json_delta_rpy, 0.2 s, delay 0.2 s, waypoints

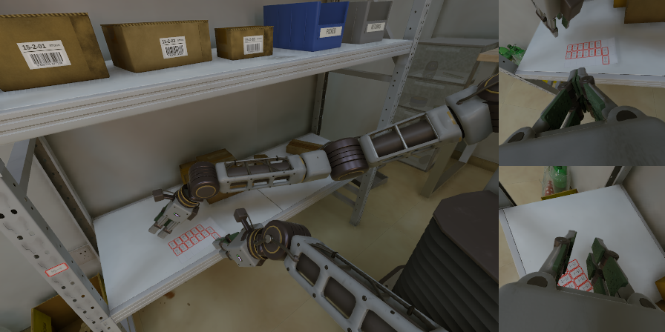R 877 -359 85, 66 -13 -74, -19 -98 1, 30. L 696 -244 94, 57 -52 -64, -67 -74 0, 0. Camera 662 156 607, -9 -83 -55, -99 13 -3

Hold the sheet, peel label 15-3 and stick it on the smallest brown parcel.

{"right": {"position": {"x": 0.8, "y": 2.6, "z": -25.0}, "rotation": {"roll": 0.1, "pitch": 0.1, "yaw": 7.1}, "grip": 0.41}, "left": {"position": {"x": 0.1, "y": -1.0, "z": -0.5}}}
